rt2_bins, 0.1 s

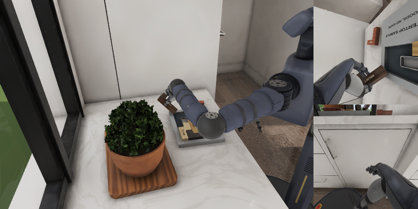R 235 -74 712, -33 49 -81, 83 56 -1, 96, tips 15 -12 123, 21 106 124, 4 106 125, -13 107 122, -28 104 102. L 564 302 981, 59 14 -79, -22 98 1, 24, tips 16 -27 124, 24 -66 125, 6 -66 125, -10 -43 56, -22 -42 51. Base. Camera -142 1123 1649, 59 -61 -53, -74 -66 -6

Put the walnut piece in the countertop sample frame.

0 128 128 128 128 128 128 0 128 128 128 128 128 128 128 128 128 128 128 128 128 128 128 115 131 128 129 134 105 232 128 128 128 128 128 128 128 128 128 128 128 128 128 128 128 128 128 128
